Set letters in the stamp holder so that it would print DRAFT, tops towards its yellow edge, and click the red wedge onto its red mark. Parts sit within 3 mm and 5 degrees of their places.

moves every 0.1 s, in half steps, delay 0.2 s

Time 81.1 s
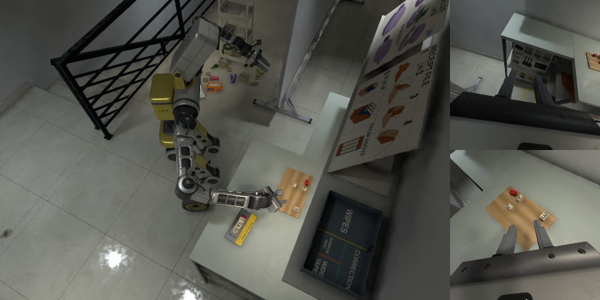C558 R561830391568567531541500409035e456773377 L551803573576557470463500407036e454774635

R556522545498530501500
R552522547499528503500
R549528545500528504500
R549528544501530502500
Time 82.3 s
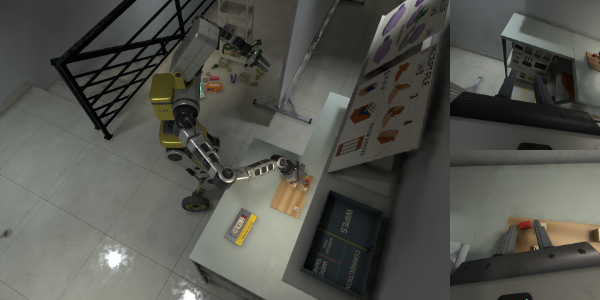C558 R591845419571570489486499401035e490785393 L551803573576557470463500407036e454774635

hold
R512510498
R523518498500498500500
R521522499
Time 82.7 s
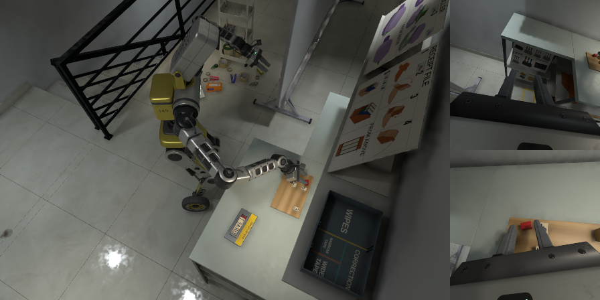C558 R592846418571570489486500401035e491785394 L551803573576557470463500407036e454774635

R512522498
R506520498e507504508
R504518499e507502506
R504510500
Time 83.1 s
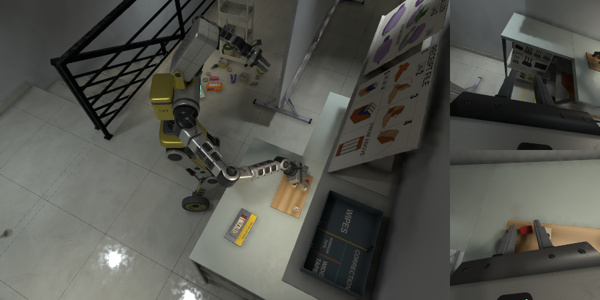C558 R595851418571570490487500401035e494787397 L551803573576557470463500407036e454774635

hold
hold
hold
R500500500500500500464
hold
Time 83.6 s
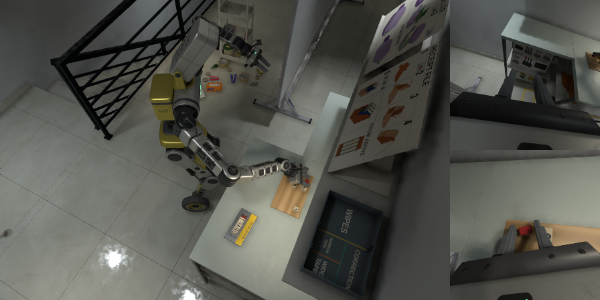C558 R596852418571570490487500401035e494788397 L551803573576557470463500407036e454774635

hold
hold
R500486500
R500464500
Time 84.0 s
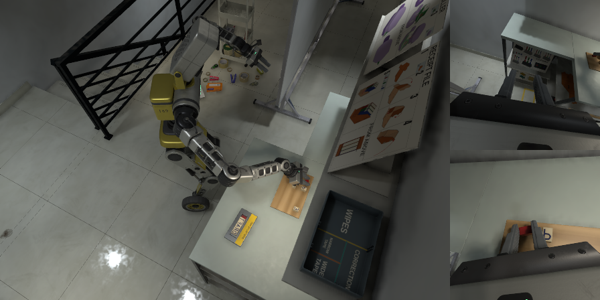C558 R596852418571570490487500401024e494788397 L551803573576557470463500407036e454774635

R490446495502496499500
R473442487502490499500
R453446473500482500500
R433452464500472500500
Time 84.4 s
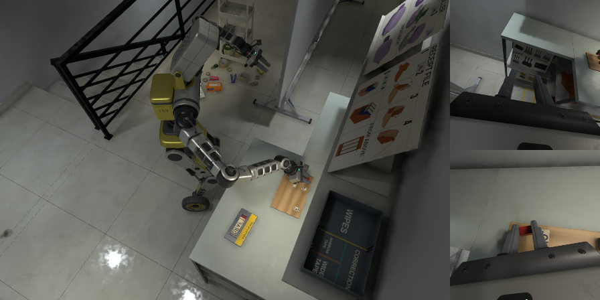C558 R593842417571570493490500401024e490783393 L551803573576557470463500407036e454774635

R415458457500466500500
R409460453500464500500
R409466453500464500500
R409474453501464502500
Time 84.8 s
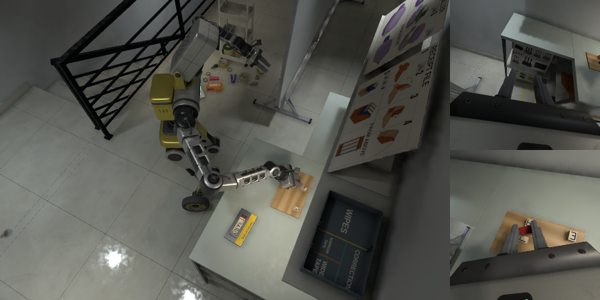C558 R576832408571569509513500401024e470775380 L551803573576557470463500407036e454774635

R408484454503464501500
R408494454502464499500
R410502455500464500500
R418508458500468500500
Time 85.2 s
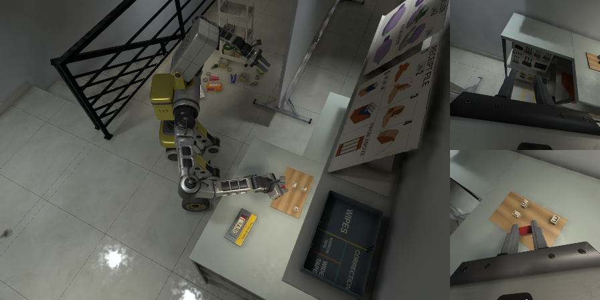C558 R556828398566570528538500408024e450771376 L551803573576557470463500407036e454774635

R425514460500470500500
R430516462502472499500
R431518464502474499500e469504503 Le499500498
R431520464500474500500
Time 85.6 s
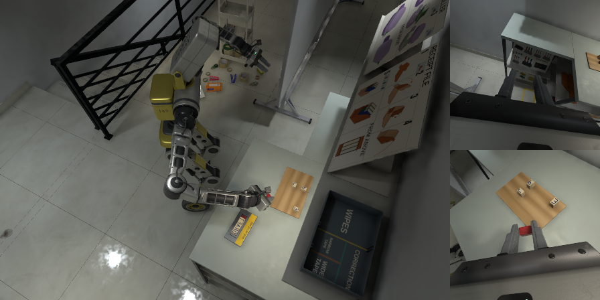C558 R539831389559569542558500419024e439769376 L551803573576557470463500407036e454774635

R432522466500474500500
R432526466498474501500
R433528464498474501500
R433528464500474500500
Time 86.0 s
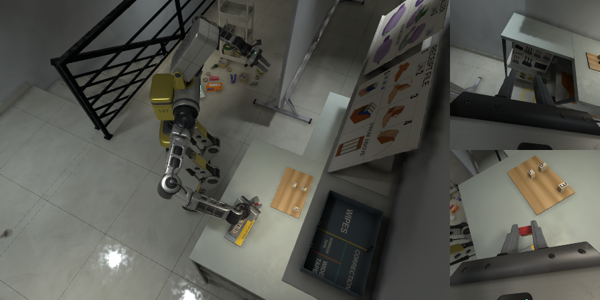C558 R523835381550569553573500431024e434769376 L551803573576557470463500407036e454774635

R439528468500476500500
R448524475500480500500
R463518482500486500500
R481510490
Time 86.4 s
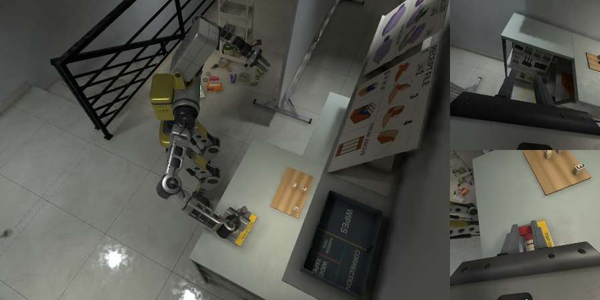C558 R510841374540569561584500445024e435770376 L551803573576557470463500407036e454774635

hold
hold
R512504504498498501500
R522510507
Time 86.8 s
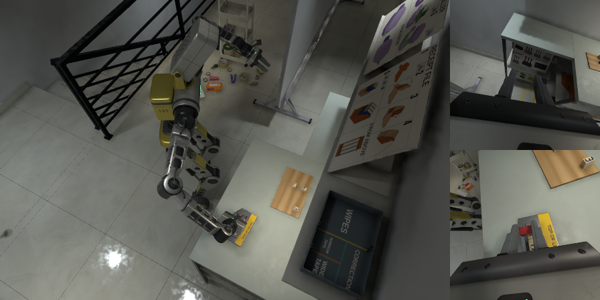C558 R508842373538569562585500448024e435770376 L551803573576557470463500407036e454774635

R520514507499500503500
R512516504
R505518502
R502520499
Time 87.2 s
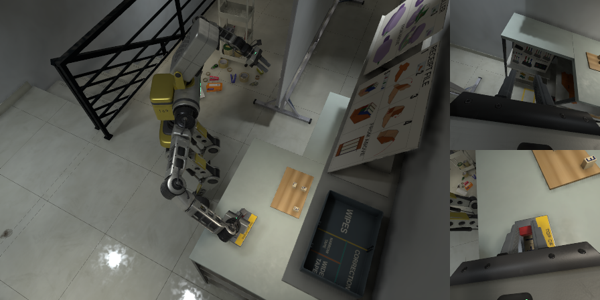C558 R511845374537570561586500448024e440770376 L551803573576557470463500407036e454774635

R500518500
R500518500
R500516500
R500516500
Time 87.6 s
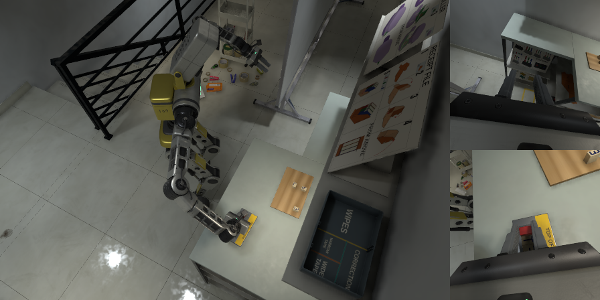C558 R512849374537570561585500448024e442771376 L551803573576557470463500407036e454774635

hold
hold
hold
R499510498
R499516498
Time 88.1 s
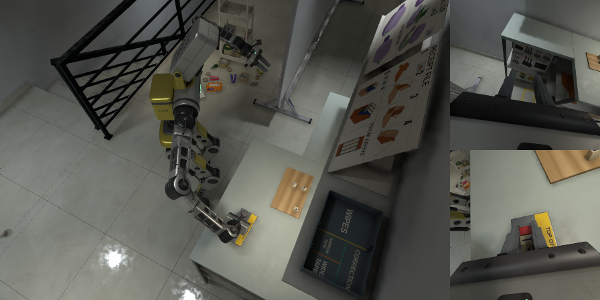C558 R512851375537570561585500448024e443771376 L551803573576557470463500407036e454774635

R500522500
R499526498
R499526498
R499524498
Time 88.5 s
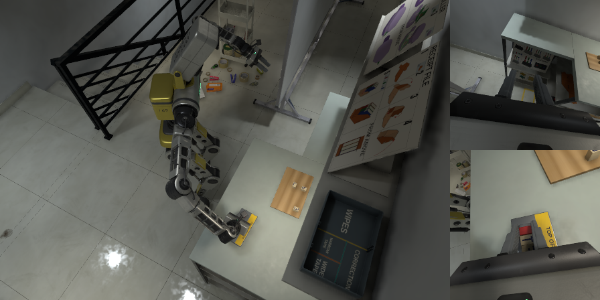C558 R512851375538569562585500448025e445772376 L551803573576557470463500407036e454774635

R499518498
R499510498
R499502498
R499494498
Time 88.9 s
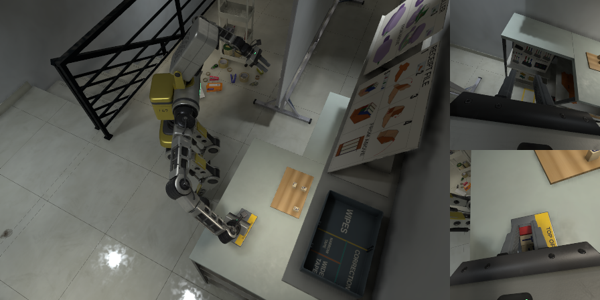C558 R512851375538569562585500448024e444772376 L551803573576557470463500407036e454774635

hold
R499492498
hold
hold
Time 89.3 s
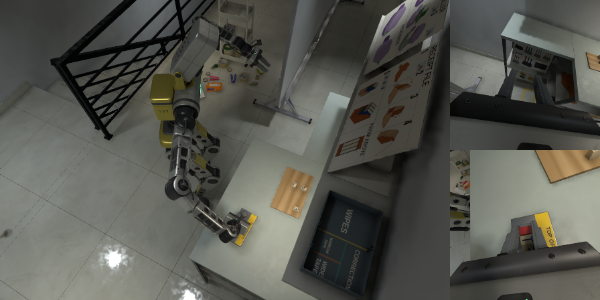C558 R512851375537570561586500448024e443771376 L552803572576558470463500407036e454774635

hold
R499492498500500500511
hold
R497500499
R500504500500500500500
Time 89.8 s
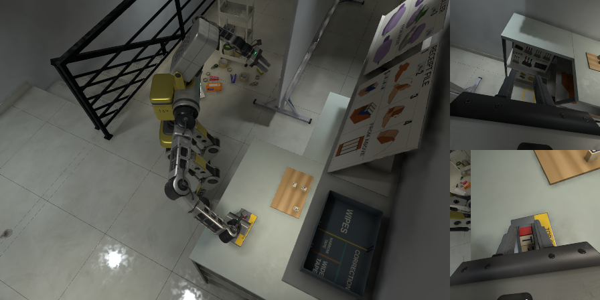C558 R512850374537570561586500448035e443771376 L551803573576557470463500407036e454774635

R500490500
R498466501
R495446493500500500506
R486440480e467496502
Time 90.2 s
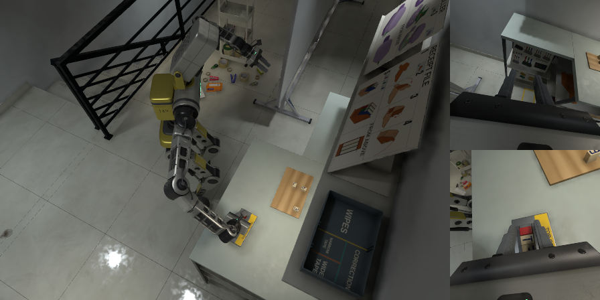C558 R512846374537570561586500448035e441771376 L551803573576557470463500407036e454774635

R478438464500500500514e468500501
R470436449e477498500
R467442448500500500506e487496501
R474458459e496498500
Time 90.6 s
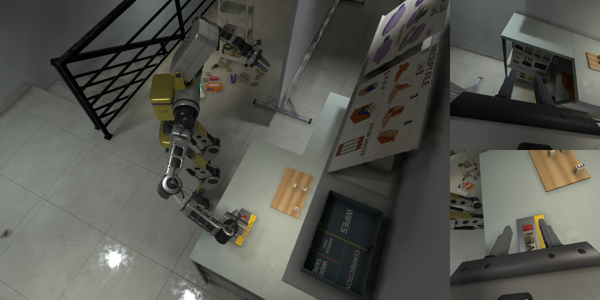C558 R507833367537570561585500448054e434770376 L551803573576557470463500407036e454774635

R484476474e500502500
R494490489
R499498498
hold
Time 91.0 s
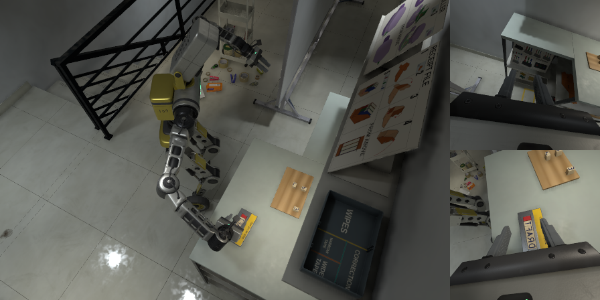C558 R503826361537570561585500448060e433770377 L551803573576557470463500407036e454774635

hold
hold
hold
hold
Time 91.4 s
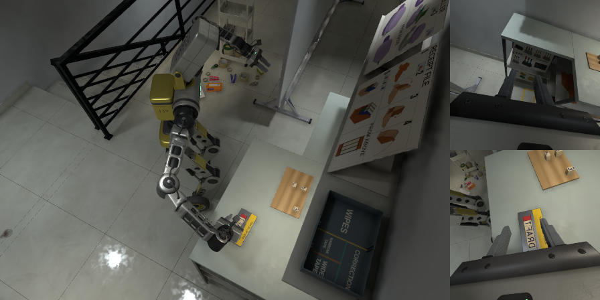C558 R503826361537570561585500448060e433770377 L551803573576557470463500407036e454774635

hold
hold
hold
hold
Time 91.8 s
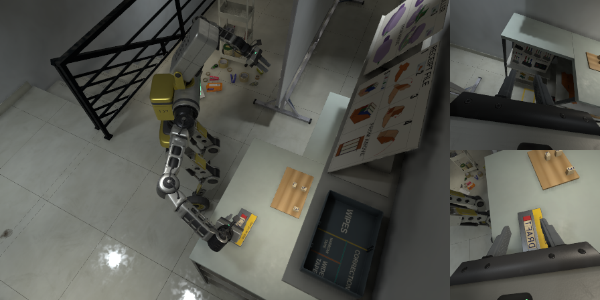C558 R503826361537570561585500448060e433770377 L551803573576557470463500407036e454774635

done
